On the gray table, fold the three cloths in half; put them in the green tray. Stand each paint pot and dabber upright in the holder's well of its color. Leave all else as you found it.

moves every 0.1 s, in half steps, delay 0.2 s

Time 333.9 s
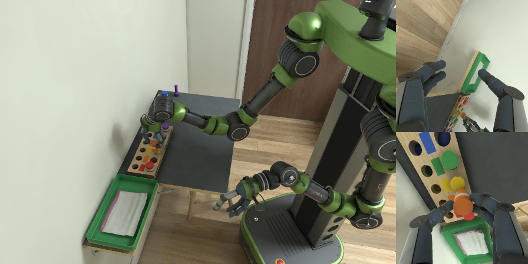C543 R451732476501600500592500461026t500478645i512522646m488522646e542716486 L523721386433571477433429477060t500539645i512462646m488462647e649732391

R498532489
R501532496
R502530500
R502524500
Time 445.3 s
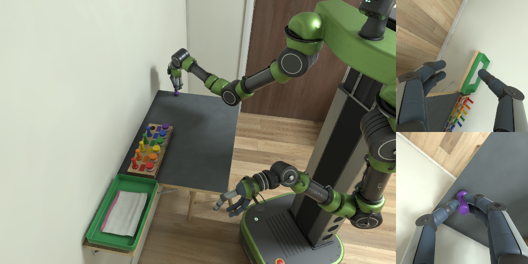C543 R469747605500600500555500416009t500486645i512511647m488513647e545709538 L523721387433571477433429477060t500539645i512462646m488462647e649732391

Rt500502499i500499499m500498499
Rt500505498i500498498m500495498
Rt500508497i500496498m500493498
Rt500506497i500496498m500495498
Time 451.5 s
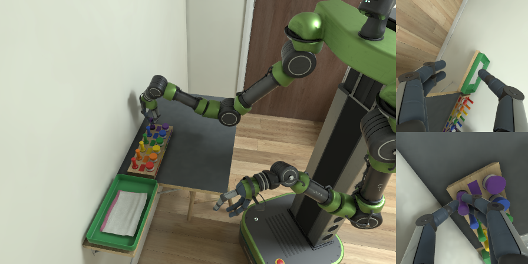C543 R442742526502600496585496447006t500487645i512508646m488512647e538713507 L523721387433571477433429477060t500539645i512462646m488462647e649732391

R502508498
hold
R502504500
hold
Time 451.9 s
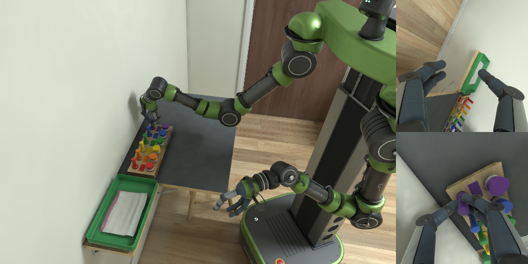C543 R442745526502600496585496447006t500487645i512508646m488512647e538713507 L523721387433571477433429477060t500539645i512462646m488462647e649732391

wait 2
Rt500502499i500498499m500497499
Rt500499500i500500501m500500501
Rt500498500i500502500m500502500
Rt500497500i500503500m500503500
Rt500496500i500504500m500504500
Rt500492500i500512500m500508500
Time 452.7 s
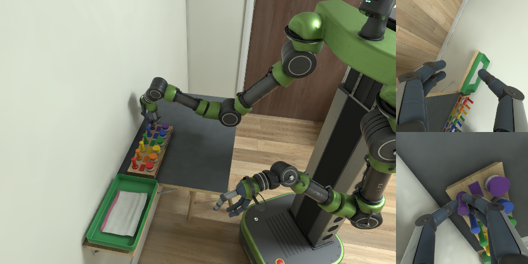C543 R442745526502600496585496447008t500486645i512509647m488513647e538713507 L523721387433571477433429477060t500539645i512462646m488462647e649732391

Ri500511500
R502496498i500509500
hold
hold
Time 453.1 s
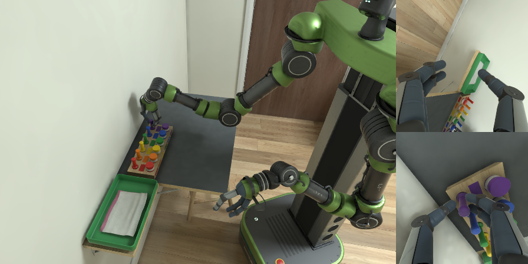C543 R442745526502600496585496447024t500478645i512519646m488520647e538714507 L523721387433571477433429477060t500539645i512462646m488462647e649732391

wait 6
R502494498
R502492498
R502486498
R502482500
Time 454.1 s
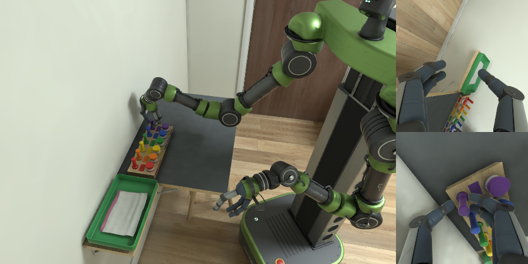C543 R442745526502600496585496447027t500477645i512521646m488521647e538713507 L523721387433571477433429477060t500539645i512462646m488462647e649732391

R502476500
R502470500
R502466498
R502464498
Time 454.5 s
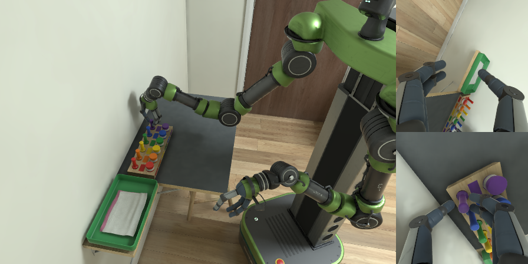C543 R442743526502600496585496447027t500477645i512521646m488521647e538713507 L523721387433571477433429477060t500539645i512462646m488462647e649732391

R502470498
hold
R502490500
hold
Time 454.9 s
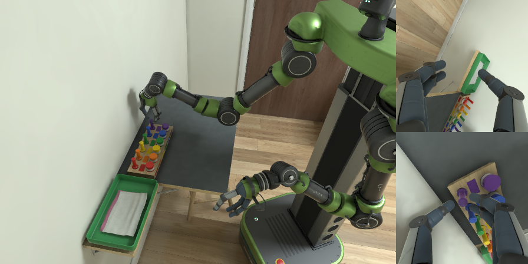C543 R442737526501600496585497447027t500477645i512521646m488521647e536712507 L523721387433571477433429477060t500539645i512462646m488462647e649732391

hold
R502498498
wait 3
R502498498
hold
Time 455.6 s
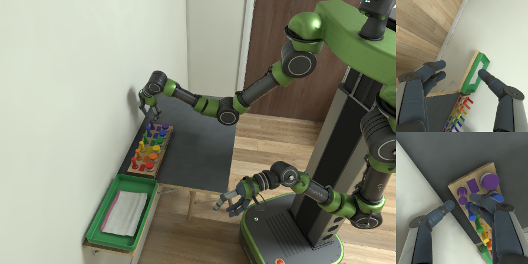C543 R442737526502600496585496447027t500477645i512521646m488521647e536712507 L523721387433571477433429477060t500539645i512462646m488462647e649732391

hold
R507490495502502502500t500491501i500509500m500509500
R515484495503504503500t500483501i500517500m500517500
R524474493505506505500t500475500i500525500m500525500
R535466492505508505500t500473500i500528500m500528500
R548462486506512508500
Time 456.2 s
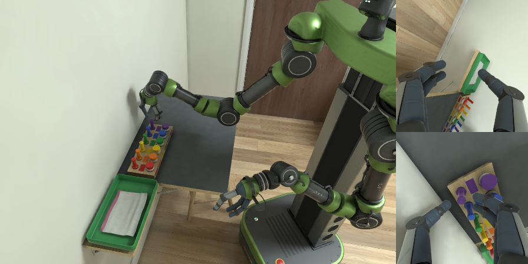C543 R443735526501600497584498446047t500467646i512531647m488531647e537712507 L523721387433571477433429477060t500539645i512462646m488462647e649732391

R561462483506518510500m500512499
R572464482504522511500
R579466479501526513500
R583470478499526512500
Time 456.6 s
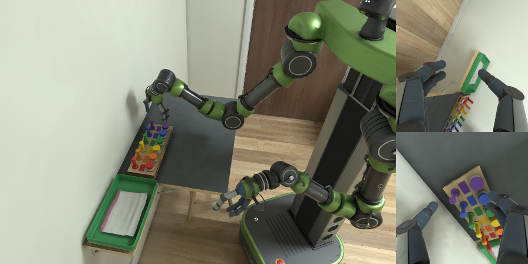C543 R451730524496600500580504440093t500444646i512555647m488555647e541716505 L523721387433571477433429477060t500539645i512462646m488462647e649732391

R585474478499526512500
R587478479499524512500
R587480477500524510500
R587482477498522510500
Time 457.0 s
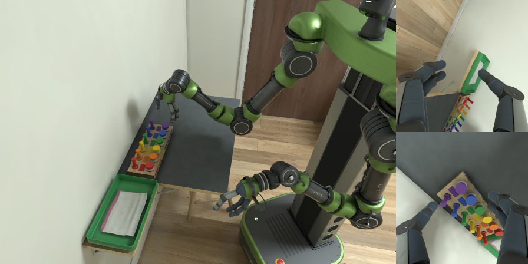C543 R464725520488599501569510429095t500444646i512556647m488556647e551722502 L523721387433571477433429477060t500539645i512462646m488462647e649732391

R585484476498522510500
R585488476498520508500
R581490477498518508500
R577492479499516506500
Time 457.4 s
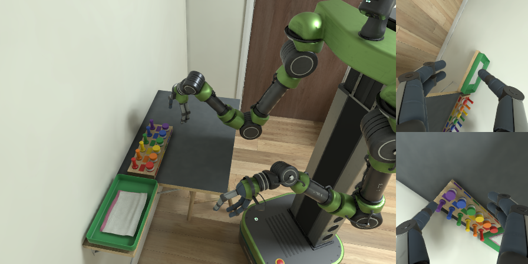C543 R479722516481598503558513420095t500444646i512556647m488556647e564728499 L523721386433571477433429477060t500539645i512462646m488462647e649732391

R568494481499514506500
R559496485499512504500
R550498487499510504500
R539498490500508502500
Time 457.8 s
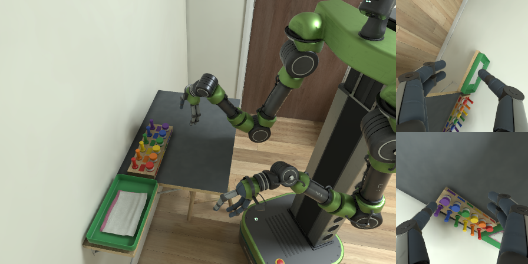C543 R489721513478597504551515415095t500444646i512556647m488556647e571730498 L523721386433571477433429477060t500539645i512462646m488462647e649732391

R530498493500506502500
R520498494
hold
hold
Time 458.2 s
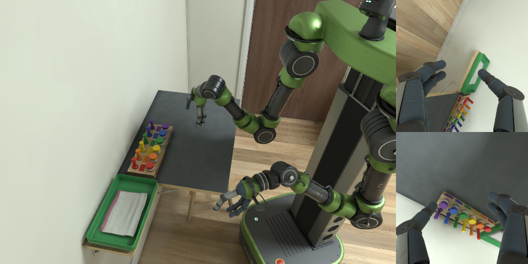C543 R496721511476597505547516413095t500444646i512556647m488556647e576732497 L523721386433571477433429477060t500539645i512462646m488462647e649732391

hold
hold
hold
hold
R502500502
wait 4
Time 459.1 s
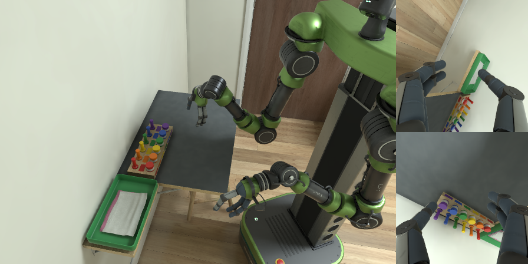C543 R496721511476597504547515413095t500444646i512556647m488556647e577732497 L523721386433571477433429477060t500539645i512462646m488462647e649732391

hold
hold
hold
hold
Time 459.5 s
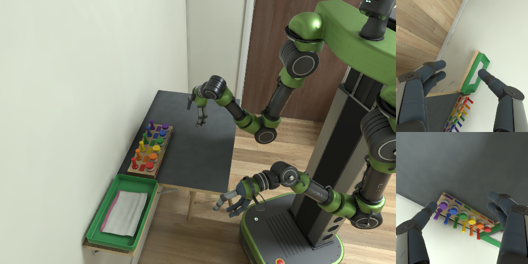C543 R496721511476597504547515413095t500444646i512556647m488556647e577732497 L523721386433571477433429477060t500539645i512462646m488462647e649732391

hold
hold
hold
hold
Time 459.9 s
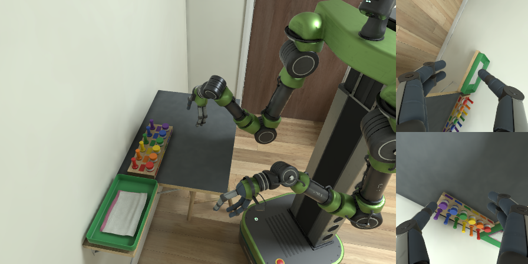C543 R496721511476597504547515413095t500444646i512556647m488556647e577732497 L523721386433571477433429477060t500539645i512462646m488462647e649732391

done
